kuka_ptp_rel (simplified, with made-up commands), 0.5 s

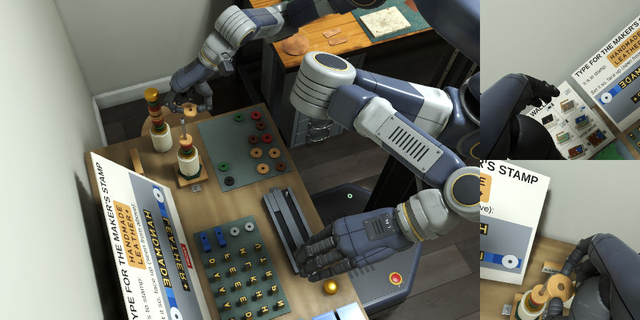R joints 44 45 -59 109 27 -90 53, 525 -169 1081, 8 27 -96, 96 -28 0, 17, tips 17 25 107, 17 68 108, 7 45 63, -10 43 56, -22 42 51. L joints -23 104 67 120 -61 -115 -94, 420 320 1260, 25 -4 -97, -95 16 -26, 96, tips 15 12 123, 21 -106 124, 4 -106 125, -13 -107 122, -28 -104 102. Torso joints 691. Base. Camera 669 549 2022, -19 -50 -85, -94 35 0

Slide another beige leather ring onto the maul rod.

R: PTP_REL {A1 -2.79, A2 1.24, A3 0.68, A4 -4.69, A5 -0.33, A6 2.37, A7 0.07}
R: GRIP(1.7)
R: SET_thumb({thumb_x 0.0, thumb_y -4.5, thumb_z 1.6})
R: SET_index({index_x -0.4, index_y 3.0, index_z 1.4})
R: SET_middle({middle_x 0.0, middle_y 0.0, middle_z 1.1})
L: PTP_REL {A1 0.07, A2 0.02, A3 0.01, A4 0.08, A5 -0.03, A6 -0.09, A7 -0.12}
